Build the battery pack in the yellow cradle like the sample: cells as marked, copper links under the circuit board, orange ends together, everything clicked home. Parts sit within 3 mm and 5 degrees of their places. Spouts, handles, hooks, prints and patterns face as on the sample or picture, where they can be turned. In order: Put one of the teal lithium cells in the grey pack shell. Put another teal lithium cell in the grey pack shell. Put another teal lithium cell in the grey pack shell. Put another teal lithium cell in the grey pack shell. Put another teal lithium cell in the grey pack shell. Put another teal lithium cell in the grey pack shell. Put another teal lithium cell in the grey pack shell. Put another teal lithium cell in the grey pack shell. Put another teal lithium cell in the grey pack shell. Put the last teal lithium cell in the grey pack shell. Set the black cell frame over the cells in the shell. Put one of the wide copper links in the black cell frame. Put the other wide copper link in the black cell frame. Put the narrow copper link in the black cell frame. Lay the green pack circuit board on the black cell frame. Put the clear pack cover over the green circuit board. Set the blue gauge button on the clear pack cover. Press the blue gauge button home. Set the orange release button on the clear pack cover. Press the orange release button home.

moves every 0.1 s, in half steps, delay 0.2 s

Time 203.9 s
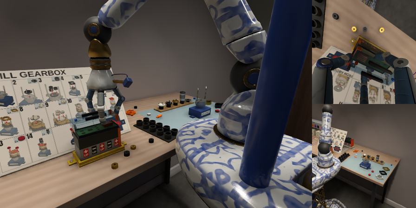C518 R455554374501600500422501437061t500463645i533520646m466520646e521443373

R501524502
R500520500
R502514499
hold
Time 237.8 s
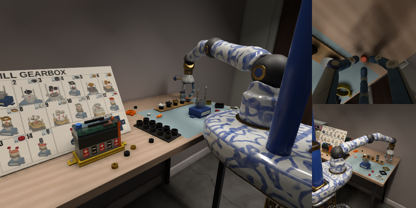C518 R552580540500600500562500578028t500478647i519511647m481511647e567498462

hold
hold
hold
R500500500t500506500i495497500m505497500
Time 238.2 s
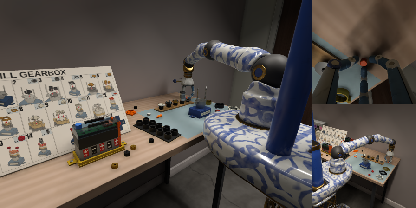C518 R551583540500600500562500578028t500478647i519511647m481511647e567500462

Ri491494500
Rt500506500i495497500m505497500
Rt500506500i495497500m505497500
Rt500502499i497499499m503499499
Rt500504497i493496496m507496496
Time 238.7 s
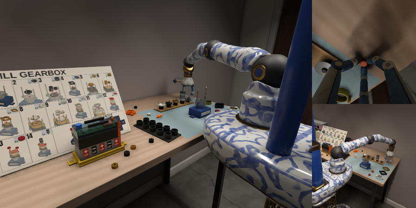C518 R551583540500600500562500578016t500484647i513508647m485508647e567500462

Rt500507495i489493493m511494493
Rt500509495i488493493m511493493
Ri489494494m510494494
Rt500508497
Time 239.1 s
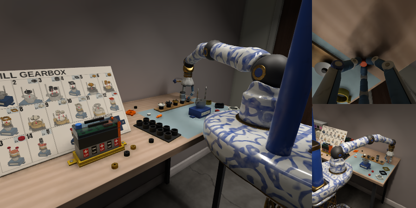C518 R551583540500600500562500578013t500485646i512507646m487507646e567500462

hold
hold
R500490500
R500478500
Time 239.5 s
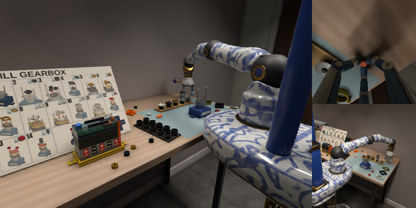C518 R551583540500600500562500578013t500485646i512507646m487507646e567500462

R500460500
R499444498500496500500
R496428489500492500500
R490414480500488500500
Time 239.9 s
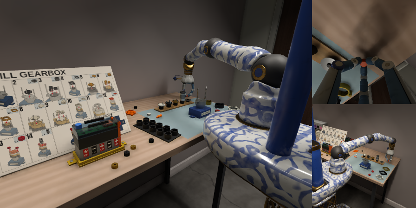C518 R551577540500600500562500578013t500485646i512507646m487507646e567498462

R477412464500484500500
R465418445498482501500
R453432424497480499500
R444450408499476498500
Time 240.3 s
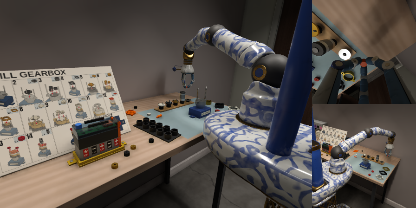C518 R548559534500600501554500584013t500485646i512507646m487507646e565484457

R439470399500474500500
R435484396497472499500
R435494395497470499500
R435500395498468501500
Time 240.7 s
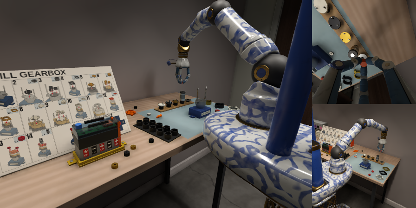C518 R535550514500600501538499593013t500485646i512507646m487507646e561463442

R434504393498468501500
R437506396499468498500
R437506396499466498500
R437502394498466501500
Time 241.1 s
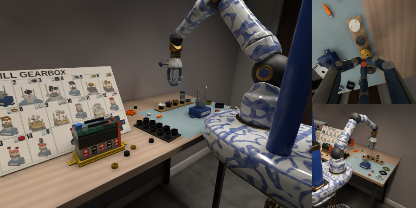C518 R521550491500600501515499599013t500485646i512507646m487507646e558452428

R438496393498466501500
R440490392498466501500
R441482394498466501500
R445476395499466498500
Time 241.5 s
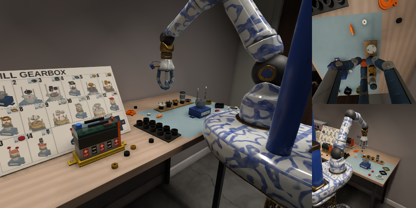C518 R507550468500600501488499599013t500485646i512507646m487507646e556447417

R447474394499466498500
R447474392498466501500
R445476393498466501500
R445482393500468500500
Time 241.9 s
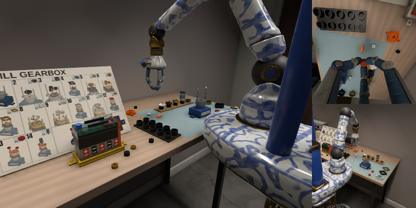C518 R494545445500600501463499593013t500485646i512507646m487507646e555443407

R444488391500470500500
R446492390498470501500
R447496392498472501500
R444498391498472501500
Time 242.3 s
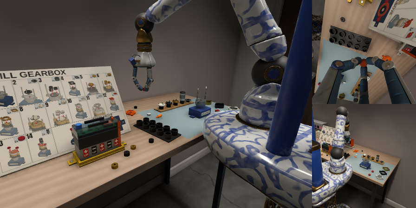C518 R482541421500600501442499581013t500485646i512507646m487507646e553442399

R444504391498474501500t500509496i490493495m510494495
R445510393500478500500
R450516400500480500500
R454522411498482501500
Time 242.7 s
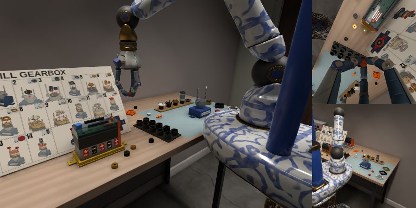C518 R469542397500600500426500568013t500485646i512507646m487507646e546444394

R464528430498488501500
R475532452499492503500
R486528475499494503500
R497520493
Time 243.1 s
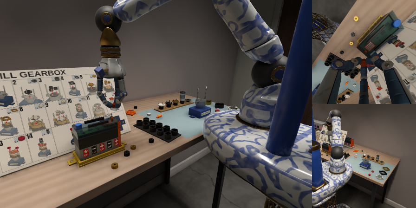C518 R460547379501600501419500559013t500485646i512506647m487507646e535451389

R500510500
hold
hold
hold
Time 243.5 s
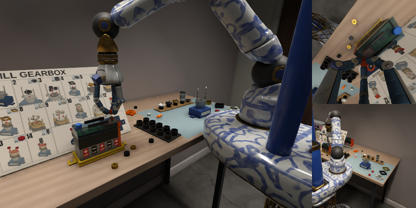C518 R459551377500600500418500557013t500485646i512506647m487507646e533453388

R500506500496500501500
R500512500494500500500
R501516502
R500516500498500501500
R500514500
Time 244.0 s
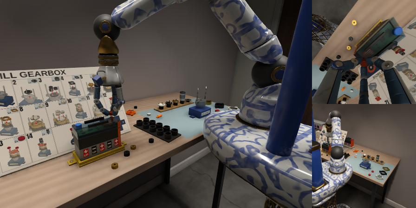C518 R459552377500600498418501557013t500485646i512506647m487507646e532453389

R500510500
hold
hold
R502500499
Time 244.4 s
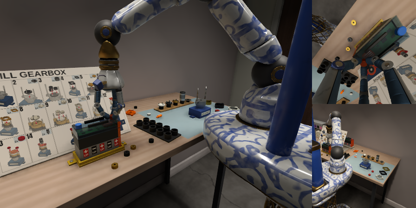C518 R459555377499600497418501558013t500485646i512506647m487507646e531454390

hold
R500500500t500507497i492496496m507496497
Rt500502499i497498499m502498499
Rt500499500i501500500m499500500
Rt500499500i501500500m499501500
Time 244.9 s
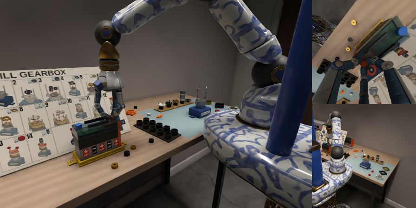C518 R459556377499600497418501558013t500485646i512507647m486508647e531454390

Rt500498500i502501500m499501500
Rt500498500i502501500m498501500
Rt500495500i506503500m496502500
Rt500496500i505503500
Rm498501500
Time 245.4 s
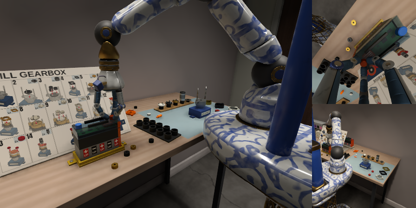C518 R459556377499600497418501557018t500483647i514508647m484509647e531454390

hold
hold
hold
R500492500502500499500m500501500
R501484502
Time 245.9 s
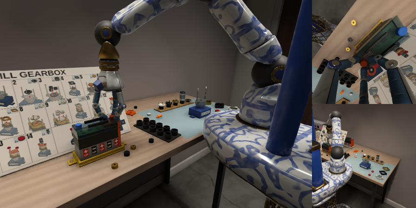C518 R459556377499600497418501558026t500479647i519511647m481510647e531454390

R501482502504500500500
R501484502
R500490500502500499500
hold
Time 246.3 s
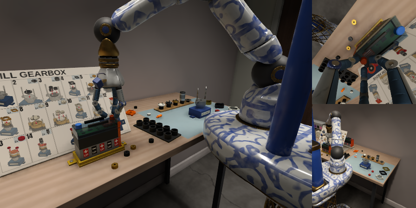C518 R459553378500600499418500557027t500479647i519511647m482511647e532453389

hold
R500498500
Rt500503500i497498500m503498500
Rt500505500i495497500m505497500
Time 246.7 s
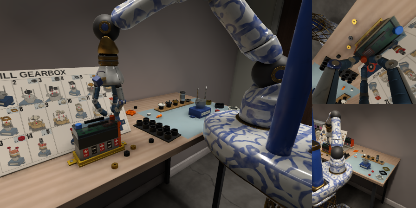C518 R459552378500600500418500557027t500479647i519511647m482511647e532453389

Rt500505500i495497500
Rt500505500i494497500m505497500
Rt500505500i494497500m505497500
Rt500505500i494497500m505497500
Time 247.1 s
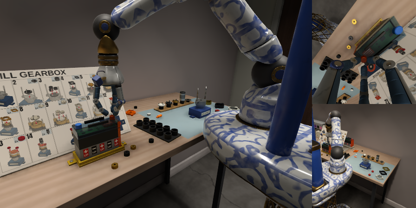C518 R459552378500600500418500557017t500484647i514508647m486508647e532453389

Rt500505500i494497499m505497500
Rt500505500i494496499m505497499
R501502502t500505500m505497500
R501504502t500505500i497498500m505497500
